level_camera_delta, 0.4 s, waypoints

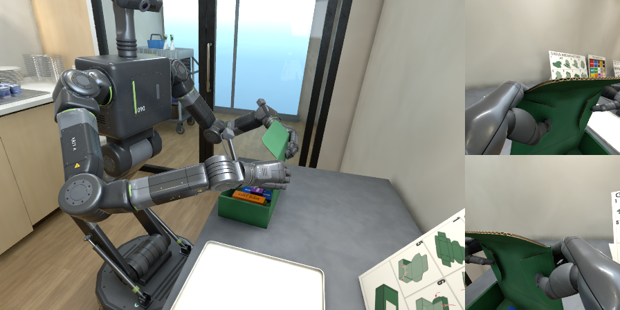R 144 373 673, 31 56 77, 94 -28 -17, 4, tips 15 41 122, 21 61 124, 4 58 123, -12 59 121, -27 61 109. L 194 372 815, -22 56 -80, -85 28 44, 4, tips 17 -40 122, 21 -62 125, 4 -57 124, -12 -56 122, -27 -58 109. Base. Camera 557, 2 43 90, 100 -5 0

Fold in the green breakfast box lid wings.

R490500506500499509503t500499500i499501500m500502500r500501500l500501500 L499501511503502506502t500501500i500499500m500499500r500499500l500499500 B500500500
